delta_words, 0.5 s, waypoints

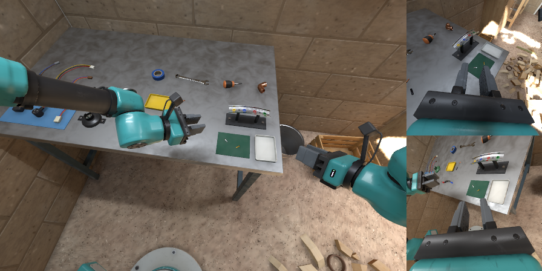R 274 437 199, -51 50 70, 85 42 32, 26. L -15 472 314, 85 37 38, 38 7 -92, 26. Camera 641, 0 87 50, 100 0 0

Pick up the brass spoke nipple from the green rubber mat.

R left 10 down 35 away 43 tipaway 23 ccw 22 tipleft 11 L right 122 down 89 near 5 tipnear 7 ccw 3 tipleft 9
